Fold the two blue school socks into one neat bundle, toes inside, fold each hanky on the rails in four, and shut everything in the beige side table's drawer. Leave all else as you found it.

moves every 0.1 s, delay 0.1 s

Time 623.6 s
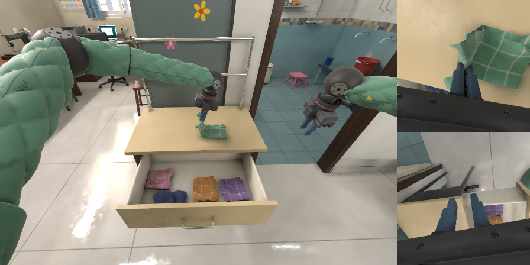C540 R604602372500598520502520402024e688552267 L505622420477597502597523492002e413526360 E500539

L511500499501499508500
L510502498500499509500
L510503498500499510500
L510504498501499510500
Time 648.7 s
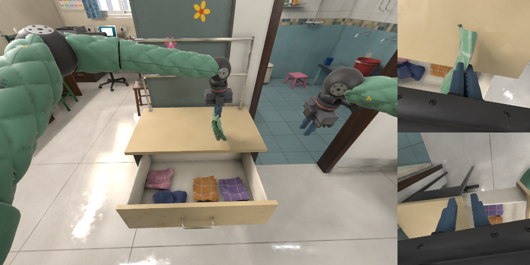C540 R604602372500598520502520402024e688552267 L522607406505600503600495502003e404525358 E500539

hold
hold
hold
hold
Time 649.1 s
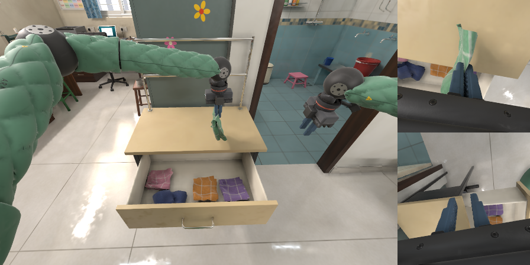C540 R604602372500598520502520402024e688552267 L522607406505600503600495502003e404525358 E500539

hold
hold
L497498494
L495498488
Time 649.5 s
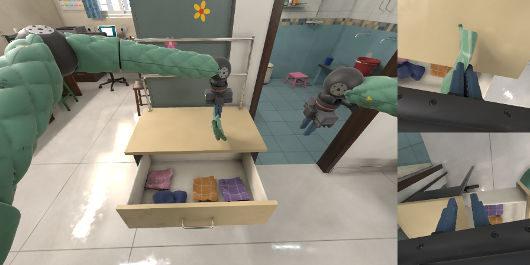C540 R604602372500598520502520402024e688552267 L522607405505600503600495502003e404525357 E500539

L492499481501500499500
L490500476
L489501471501500500500e489498496
L489501469501501500500e491496496
